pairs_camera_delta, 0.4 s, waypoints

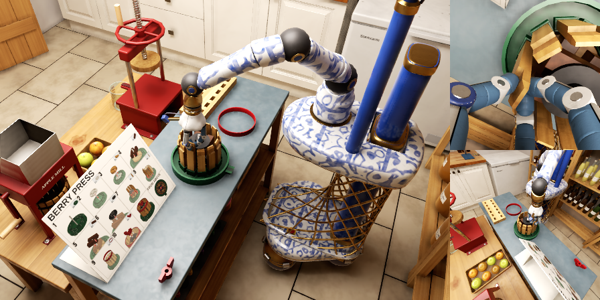R -118 -20 1359, -7 73 68, 42 -59 69, 4, tips 0 -15 147, 6 4 146, -7 4 146. Base. Camera 1164, 1 -67 -74

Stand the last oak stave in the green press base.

position x=+0 y=+3 z=+3 grip=-3 thumb thumb_x=+1 thumb_y=+11 thumb_z=-5 index index_x=-5 index_y=-8 index_z=-5 middle middle_x=+4 middle_y=-9 middle_z=-5 | base forward=+0 left=+0 turn_left=+0.0
